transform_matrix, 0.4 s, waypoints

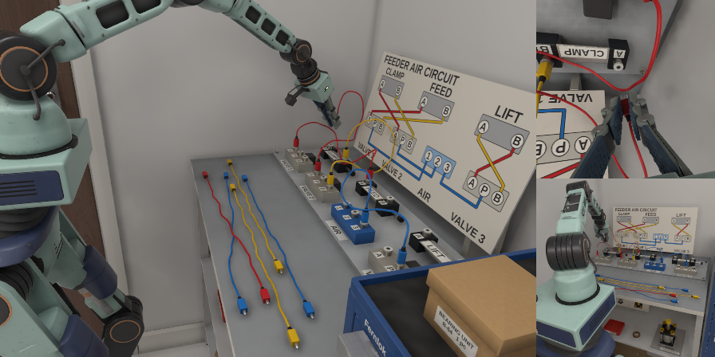R 778 339 131, 56 24 -79, -40 92 -1, 12. Base. Camera 272 -794 504, 23 87 -43, 97 -25 2
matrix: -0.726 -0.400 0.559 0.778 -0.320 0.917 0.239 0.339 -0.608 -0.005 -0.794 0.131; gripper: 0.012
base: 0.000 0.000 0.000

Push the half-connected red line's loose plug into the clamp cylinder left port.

matrix: -0.721 -0.399 0.566 0.791 -0.324 0.917 0.235 0.344 -0.613 -0.014 -0.790 0.101; gripper: 0.000
